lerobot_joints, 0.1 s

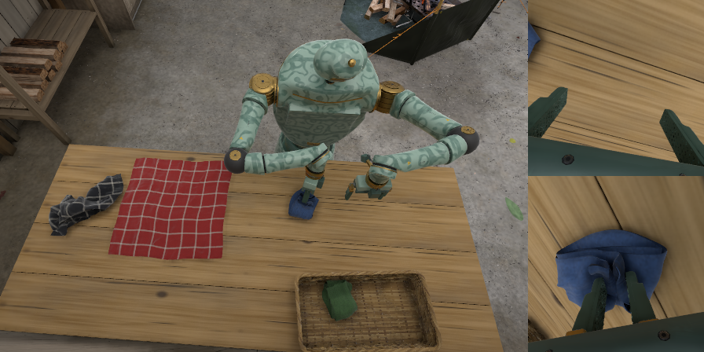R joints 100 18 -87 121 112 -131 73, 476 -46 820, 35 -10 -93, -89 27 -36, 24. L joints 127 39 -97 112 139 -108 111, 498 153 908, 1 0 -100, -9 100 0, 110. Torso joints 158. Base. Camera 978 -192 1900, -48 -2 -88, -6 100 1
{"right_j1.pos": 100.4, "right_j2.pos": 18.4, "right_j3.pos": -86.8, "right_j4.pos": 120.6, "right_j5.pos": 112.3, "right_j6.pos": -130.6, "right_j7.pos": 72.5, "right_grip.pos": 22, "left_j1.pos": 126.7, "left_j2.pos": 39.3, "left_j3.pos": -97.4, "left_j4.pos": 111.8, "left_j5.pos": 139.0, "left_j6.pos": -107.8, "left_j7.pos": 110.9, "left_grip.pos": 100, "t1.pos": 158.3, "forward.pos": 0.0, "left.pos": 0.0, "turn_left.pos": 0.0}

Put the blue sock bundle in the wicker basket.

{"right_j1.pos": 100.7, "right_j2.pos": 18.4, "right_j3.pos": -86.4, "right_j4.pos": 120.2, "right_j5.pos": 113.7, "right_j6.pos": -130.1, "right_j7.pos": 72.0, "right_grip.pos": 22, "left_j1.pos": 126.7, "left_j2.pos": 39.3, "left_j3.pos": -97.4, "left_j4.pos": 111.8, "left_j5.pos": 139.0, "left_j6.pos": -107.8, "left_j7.pos": 110.9, "left_grip.pos": 100, "t1.pos": 158.3, "forward.pos": -0.1, "left.pos": 0.0, "turn_left.pos": 0.0}
